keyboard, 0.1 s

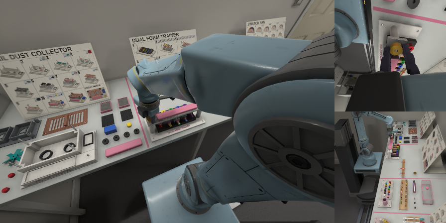R -60 389 301, 0 100 1, -70 0 72, 24. Base. Camera 502, 0 75 66, 100 0 0

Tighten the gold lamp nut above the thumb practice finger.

> a2 e9 x10
